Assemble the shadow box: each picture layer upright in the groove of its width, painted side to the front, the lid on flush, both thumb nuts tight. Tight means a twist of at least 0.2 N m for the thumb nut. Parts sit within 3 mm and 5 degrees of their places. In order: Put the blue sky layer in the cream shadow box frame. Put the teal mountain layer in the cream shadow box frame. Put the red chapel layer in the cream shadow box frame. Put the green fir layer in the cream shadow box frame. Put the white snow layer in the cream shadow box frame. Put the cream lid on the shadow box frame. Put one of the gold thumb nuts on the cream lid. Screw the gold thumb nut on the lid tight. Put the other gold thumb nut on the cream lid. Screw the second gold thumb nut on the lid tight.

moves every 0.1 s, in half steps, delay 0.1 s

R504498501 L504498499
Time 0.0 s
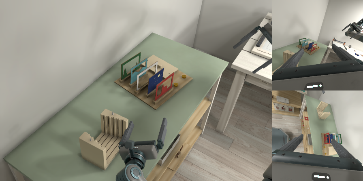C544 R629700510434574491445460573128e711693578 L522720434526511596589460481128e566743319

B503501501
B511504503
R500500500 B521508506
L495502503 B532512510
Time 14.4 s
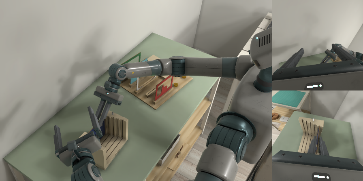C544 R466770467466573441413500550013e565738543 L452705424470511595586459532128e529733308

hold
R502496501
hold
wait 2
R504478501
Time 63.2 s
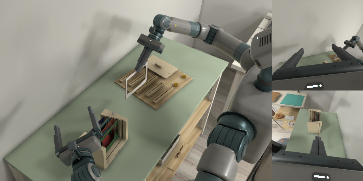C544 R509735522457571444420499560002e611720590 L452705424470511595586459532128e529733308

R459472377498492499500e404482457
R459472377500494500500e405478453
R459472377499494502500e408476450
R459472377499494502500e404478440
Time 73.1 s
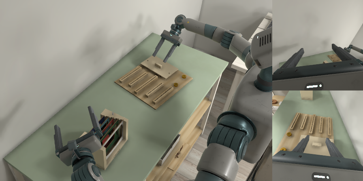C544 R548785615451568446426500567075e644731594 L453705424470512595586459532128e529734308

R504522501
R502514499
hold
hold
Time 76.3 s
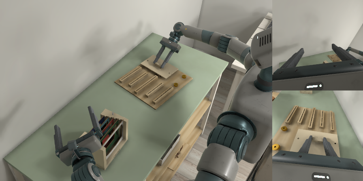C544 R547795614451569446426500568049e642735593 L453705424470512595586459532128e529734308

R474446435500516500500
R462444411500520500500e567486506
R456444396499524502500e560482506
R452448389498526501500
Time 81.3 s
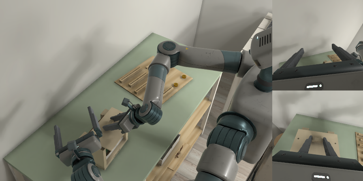C544 R480755458437569535549500587049e546699516 L452705424470511595586459532128e529733308

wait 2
R501498502
R498498506
R494498507
R492498508
R492498508
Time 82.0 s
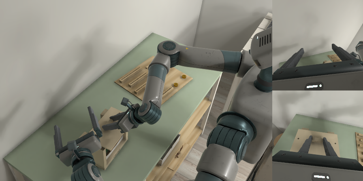C544 R479755459437569535549500587049e546699516 L452705424470511595586459532128e529733308

R492498508500502500500
R492498508
R492498506
R492498506
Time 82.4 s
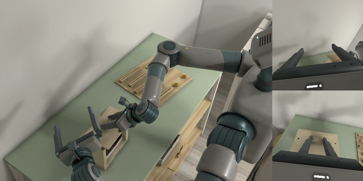C544 R477755460437569536550500587049e546699516 L452705424470511595586459532128e529733308

R492498508
R492498508
R492498508
R492500506502500501500
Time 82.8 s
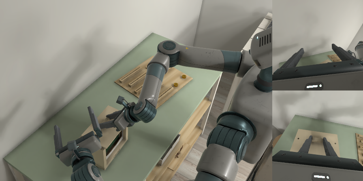C544 R475755462437569536550500587049e546699517 L452705424470511595586459532128e529733308

R492500508
R492498508
R492498508
R492500506
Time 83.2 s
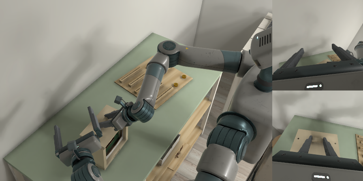C544 R473756463437569537550499587049e546699517 L452705424470511595586459532128e529733308

R495502505
R497506503
R499508502
R501510502
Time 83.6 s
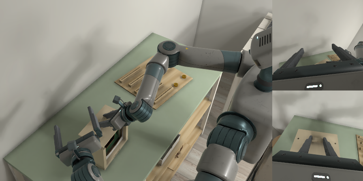C544 R471757464437569537550499587049e546699517 L452705424470511595586459532128e529733308

R504512501
R504512501
R504512501
R504510501
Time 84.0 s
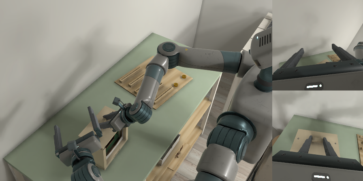C544 R471759464437568537550499587049e547701517 L452705424470511595586459532128e529733308

R504510499
R502510499
R502510501
R502508501
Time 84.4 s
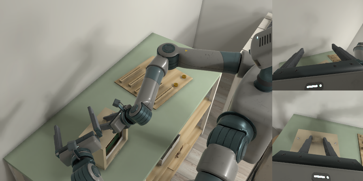C544 R471761464437569537550499587049e547702517 L452705424470511595586459532128e529733308

hold
hold
R504498501500500500500
hold
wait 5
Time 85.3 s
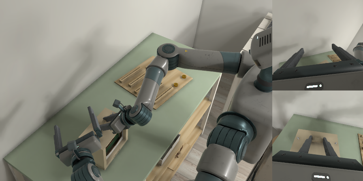C544 R471762464437568537550500587049e547703517 L452705424470511595586459532128e529733308

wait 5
R502498501500500500518
hold
hold
hold
R504496501
R504480501
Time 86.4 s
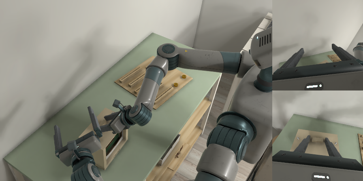C544 R471762464437568537550500587067e547703517 L452705424470511595586459532128e529733308

R506462502
R510446509501498498500
R520444518499496496477
R537452539500492492500
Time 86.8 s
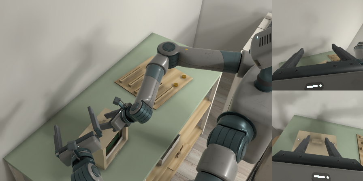C544 R472756464437569536549499587067e547698519 L452705424471511595586459532128e529733308

R554462561501486490500
R571478580500482485500
R582492593500480484500
R589506599501478482500
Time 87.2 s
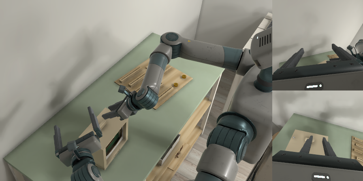C544 R481750475439573531541496591044e553694537 L452705424471511595586459531128e529733308

R593514600501476480500e570490623
R593520600501476480500e578492621
R593526600501476480500e584496615
R590528602501478480500e593504615
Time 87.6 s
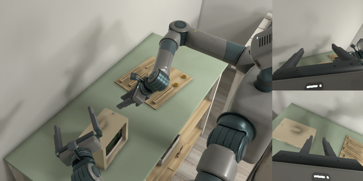C544 R495752490443578524529492595044e563693553 L453705424471511595586459532128e529734308

R592532602500478479500e601504607
R593532600500478479500e607506602
R593534600501478480500e611506593
R591528600501476482500e619500587
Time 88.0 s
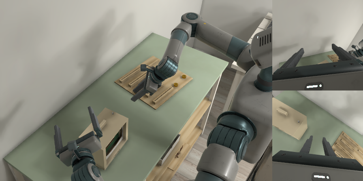C544 R510758508450585517514489598044e580694573 L453705424471511595586459532128e529734308

R591534600501476482500
R591530600501476482500
R593532600501478480500
R593530600501478480500e627498552 Le496498501
